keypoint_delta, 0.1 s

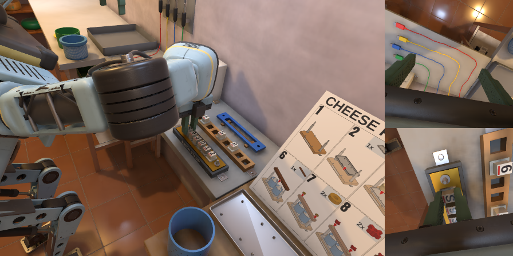R 35 466 548, -1 100 0, 84 1 55, 19. L -250 218 862, 0 100 0, -70 0 71, 110. Base. Camera 506, 6 64 76, 100 -10 0

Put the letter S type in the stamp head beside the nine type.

R500500500516501511484501490 L500500500 B500500500
